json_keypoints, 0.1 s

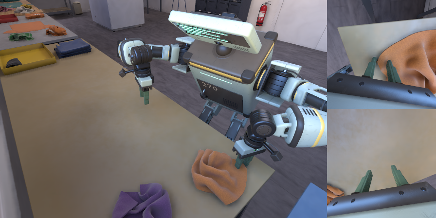R 469 -200 134, 1 0 -100, -45 -89 -1, 54. L 417 278 14, 6 -3 -100, 88 -48 6, 30. Base. Camera 952 337 626, -60 -52 -61, -66 75 0
{"right": {"points": [467.8, -200.0, 254.1, 486.1, -166.8, 134.3, 452.3, -233.0, 133.9]}, "left": {"points": [410.7, 281.6, 134.1, 439.2, 266.4, 15.8, 395.7, 290.3, 12.7]}, "base": [0.0, 0.0, 0.000]}

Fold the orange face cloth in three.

{"right": {"points": [468.0, -199.9, 254.1, 486.2, -166.7, 134.3, 452.5, -232.9, 133.9]}, "left": {"points": [413.4, 280.0, 133.1, 439.7, 266.4, 14.6, 399.5, 288.4, 12.0]}, "base": [0.0, -0.1, 0.000]}
